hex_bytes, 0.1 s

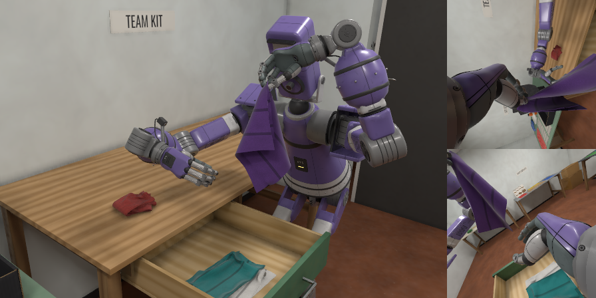R -26 446 1020, 87 42 26, 30 -3 -95, 35, tips 15 22 124, 21 72 126, 4 72 125, -12 73 121. L 113 187 962, -64 58 -51, 63 0 -78, 0, tips 16 -40 124, 22 -51 126, 5 -47 125, -13 -47 122. Base. Camera 1491, 1 35 94, 100 -3 0

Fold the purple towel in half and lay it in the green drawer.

80A84E8227DC8BF849A2780080080080080080080080080080080080080B7F37AF82F801820FFF800800800800800800800800800800800800800800800
